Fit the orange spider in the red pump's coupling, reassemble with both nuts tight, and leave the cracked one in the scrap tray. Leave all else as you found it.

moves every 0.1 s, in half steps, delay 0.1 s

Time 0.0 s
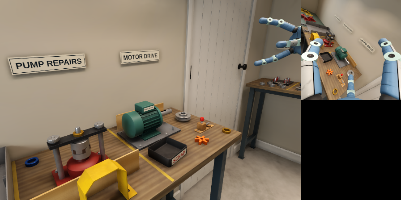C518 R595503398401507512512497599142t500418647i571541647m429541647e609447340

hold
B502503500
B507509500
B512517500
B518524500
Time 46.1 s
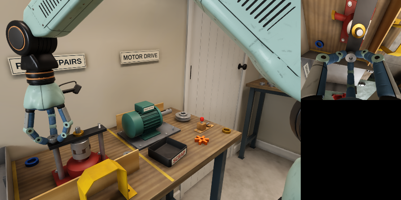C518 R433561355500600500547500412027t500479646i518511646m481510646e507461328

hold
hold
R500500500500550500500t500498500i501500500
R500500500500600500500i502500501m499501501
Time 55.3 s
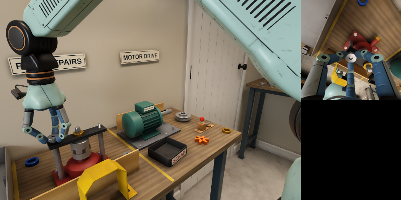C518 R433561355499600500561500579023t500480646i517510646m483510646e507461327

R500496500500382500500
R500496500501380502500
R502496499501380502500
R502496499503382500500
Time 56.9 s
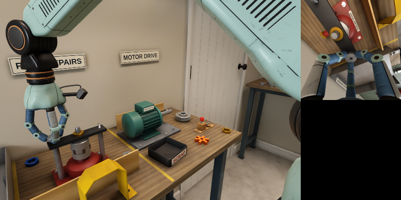C518 R433560355499600500478500402023t500481646i517510646m483510646e507461327

R502496499501400502500t500499500i501500500m499501500
R502496499500480500500t500497500i503501500m497501500
R500498500499570498500t500497499i503502499m497502499
R500500500499610498500
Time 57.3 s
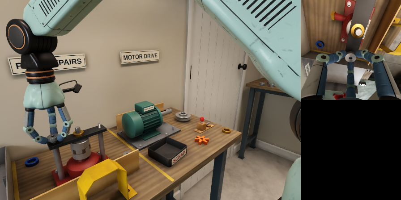C518 R433560355500600500534500406028t500478647i518511646m481511646e507461327

R500500500499618498500i501501500m499501500
R500500500500618500500t500499500i501501500
R500500500498618501500t500499501i502501501m499501501
R500500500497618500500t500498501
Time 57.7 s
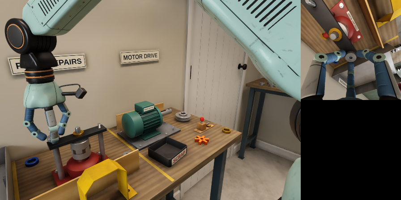C518 R433560355500600500451500413032t500476646i520512646m479512646e507461327

R500500500497618500500
R500502500499616498500
R500500500499616498500
R500500500499618498500
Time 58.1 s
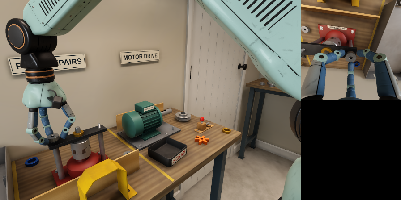C518 R433560355499600500404499472035t500474647i522513646m478512646e507461327

R500500500497618500500
R500500500498618501500
R500500500500620500500
R502500499499618498500
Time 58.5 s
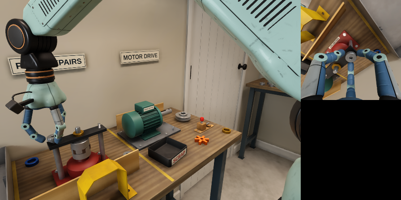C518 R433560355500600500419500558035t500474647i522513646m478512646e507461327

R500500500497618500500
R500500500497616500500
R500500500499618498500
R500500500499616498500
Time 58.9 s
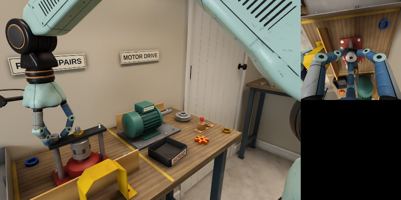C518 R433560355500600500506500600035t500474647i522513646m478512646e507461328

R500500500500620500500
R500500500500620500500
R500500500499618498500t500505500i496498500m504498500
R500500500497618500500
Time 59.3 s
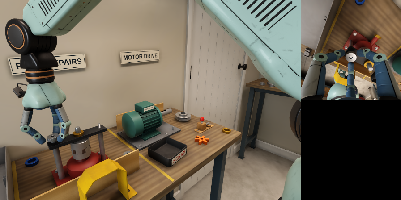C518 R433560355500600500581500558035t500474647i522513646m478512646e507461327

R500500500500612500500t500505500i496498500m504498500
R500498500500570500500t500502499i498498499m502499499
R500500500500516500500t500509496i490494495m510494495
R500500500500454500500t500515493i482489490m518490490
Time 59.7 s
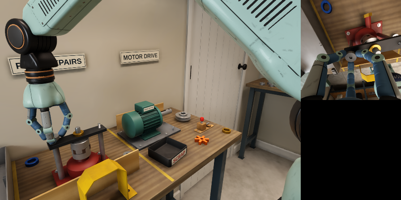C518 R433560355499600500599501488028t500478647i519511647m482511647e507461327

R500500500500406500500t500515493i482489490m518490490
R500498500501386502500t500513494i485491492m515492492
R500498500501384502500t500514494i483490491m517491491
R500498500503380500500t500516492i481488489m519489489
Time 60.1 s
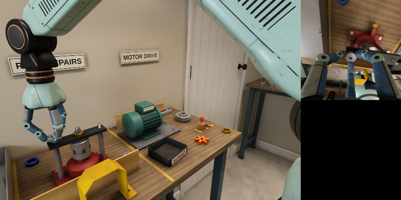C518 R433560355500600500590501544024t500480646i517511646m483510645e507461328

R500498500503382500500i480488488m520489488
R500498500501382502500
R500498500501382502500t500516492i481487488
R500498500501382502500
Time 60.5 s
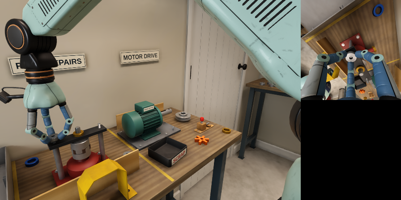C518 R433560355500600500522500598023t500481646i517511645m483510645e507461327

R500498500500384500500
R500498500502380499500
R500498500503382500500
R502498499501382502500
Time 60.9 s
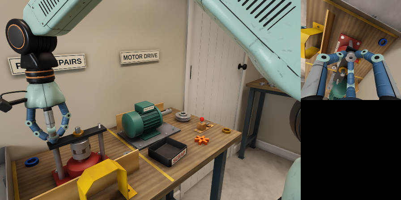C518 R433560355500600500437500578023t500480646i517510645m483510645e507461327

R502498499501384502500
R500498500501380502500
R500498497502382499500
R500498497502382499500
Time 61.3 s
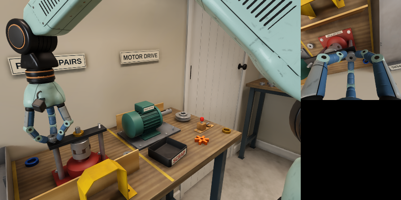C518 R433560355499600500401499510023t500481646i517510645m483510645e508461327

R502498499501382502500
R502498499501382502500
R502498499501382502500
R502496499500382500500
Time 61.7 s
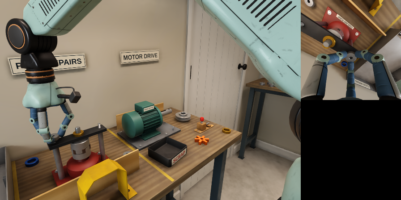C518 R433560355499600500438500421023t500481646i517510645m483510645e507461327

R502496499503382500500
R502498499503382500500
R500496500501392502500
R500498500500432500500
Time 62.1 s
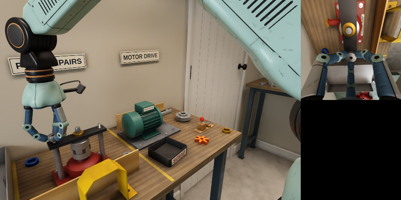C518 R433559355499600500522500403023t500480646i517510645m483510645e508460327

hold
R500500500500496500500t500514494i483490491m516490491
Rt500511495i486492493m513492493
hold
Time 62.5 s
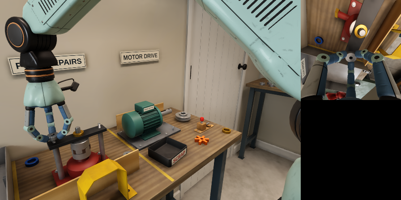C518 R433559355500600500551500414023t500480646i517510645m484510645e508461327

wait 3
R500500500
hold
hold
R500484500
R500466500502502499500
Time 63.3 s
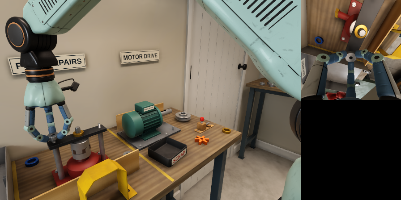C518 R433559355499600500550500414024t500480646i517510646m483510645e508461327

R500446500502512499500
R500438503500526500500t500512495i485492492m514491493
R493456530499544498500t500514493i482490490m516490491
R485484559499556498500t500516493i480489489m518489490
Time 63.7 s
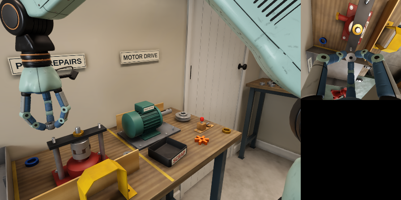C518 R433550355500600501545501410024t500480646i517510646m483510645e510458326

R480522576500554500500t500517492i480488488m519489489
R479546579500548500500
R479558579500544500500t500516492
R480562573501542502500
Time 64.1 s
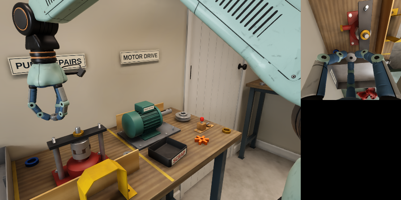C518 R430550368500600500507500400023t500481646i517510646m483510645e504466334

R484568568501544502500
R485574559500544500500
R487586545500544500500
R492592529501544502500
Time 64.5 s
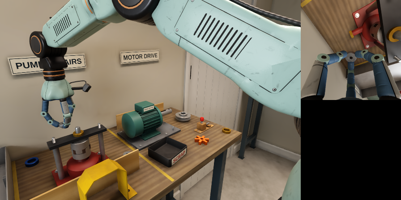C518 R425566385501600500470500405023t500480646i517510646m483510645e497481343

R497586512501540502500
R501582504502536499500
R500564500502526499500
R500548500501516502500t500514493i483490490m516490491
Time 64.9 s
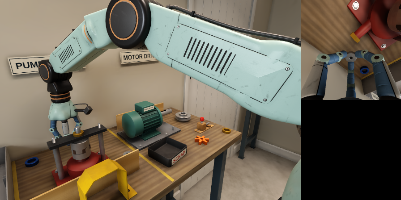C518 R424586389501600500442500419023t500480646i517510646m483510645e493493347

R500532500t500512495i485491492m514491493
R500522500t500511495i486492492m513492493
R500512500500500500500
hold
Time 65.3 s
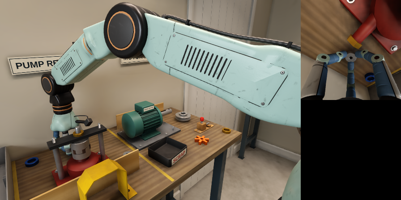C518 R424593389500600500436500423024t500480646i517510646m483510646e492496347

hold
Rt500508496i490493495m510494495
Rt500503499i496498499m504498499
Rt500499500i501501500m499501500
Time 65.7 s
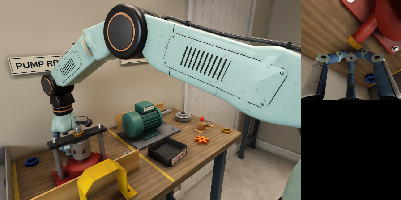C518 R424594389500600500436500423024t500480646i517510645m483510646e492496347

Rt500497500i502502500m497502500
R500502500t500496500i503502500m496502500
hold
Rt500497500
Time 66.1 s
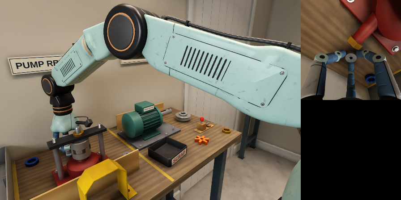C518 R424595389500600500436500423031t500476646i520512646m480512646e492496347

Ri502500500m498501500
R500496500t500498500i502500500
R500480500
R500462500500502500500t500504501i497498501m503498501
R502444499500508500500
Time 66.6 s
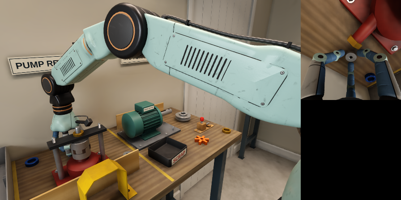C518 R424593389500600500436500423036t500473646i522513646m477513646e492495347

R502430499500518500500t500504500
R505416494500526500500t500504498i495497498m505497498
R512412486499532498500t500501500i499499500m502499500
R525416471499534498500
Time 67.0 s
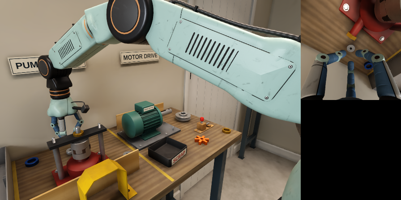C518 R425578389500600501427500432027t500479646i519511647m481511647e495487345

R537426457500536500500
R547436447500534500500
R552442443497532500500
R555448441497532500500
